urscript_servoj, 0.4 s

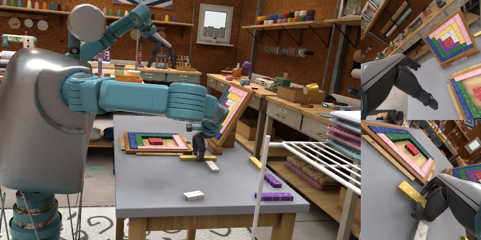R joints 113 57 -111 103 115 -44 -41, 525 -206 5, 0 0 -100, 30 96 0, 12, tips 18 26 107, 18 65 108, 7 43 74. L joints 138 33 -80 103 88 -98 70, 510 114 312, 0 0 -100, -100 0 0, 96, tips 15 12 123, 21 -106 124, 4 -106 125. Torso joints 176. Base. Camera -106 -1160 411, 48 85 -23, 87 -48 8
servoj([1.9773, 0.9928, -1.9433, 1.7901, 2.0151, -0.7755, -0.7114]) # right
rq_move(222) # right
set_thumb([0.018, 0.026, 0.107]) # right
set_index([0.018, 0.065, 0.108]) # right
set_middle([0.007, 0.043, 0.074]) # right
servoj([2.4025, 0.5693, -1.4001, 1.8034, 1.5438, -1.7135, 1.2278]) # left
rq_move(0) # left
set_thumb([0.015, 0.012, 0.123]) # left
set_index([0.021, -0.106, 0.124]) # left
set_middle([0.004, -0.106, 0.125]) # left
set_torso([0.176])
set_base([0.000, 0.000, 0.0000])

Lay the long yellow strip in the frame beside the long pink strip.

servoj([1.9777, 0.9930, -1.9430, 1.7899, 2.0154, -0.7767, -0.7115]) # right
rq_move(255) # right
set_thumb([0.017, 0.030, 0.105]) # right
set_index([0.018, 0.060, 0.106]) # right
set_middle([0.007, 0.043, 0.070]) # right
set_base([0.000, 0.000, -0.0002])
